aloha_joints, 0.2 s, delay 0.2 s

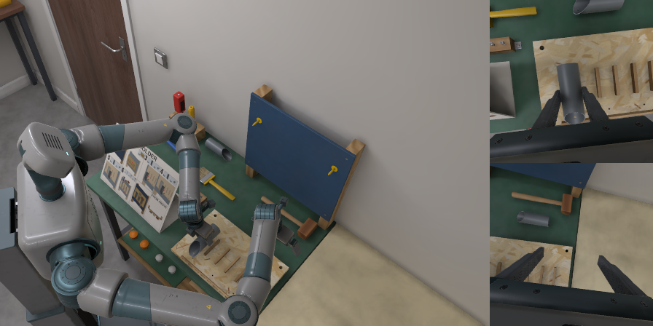R joints 86 34 -89 95 -110 77 32, 729 -166 1071, 34 4 -94, 48 -87 13, 128. L joints 77 15 -104 116 -120 88 -43, 484 9 930, 21 7 -98, 52 -85 5, 49. Torso joints 838. Base. Camera 287 -787 2423, 25 58 -78, 94 -33 6
[1.343, 0.261, -1.815, 2.032, -2.094, 1.528, -0.742, 0.38, 1.501, 0.595, -1.561, 1.652, -1.920, 1.342, 0.567, 1.00, 0.838, 0.000, 0.000, 0.000]

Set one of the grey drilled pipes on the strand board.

[1.323, 0.256, -1.833, 2.020, -2.125, 1.511, -0.757, 0.30, 1.501, 0.595, -1.561, 1.653, -1.921, 1.341, 0.567, 1.00, 0.838, 0.000, 0.000, 0.000]
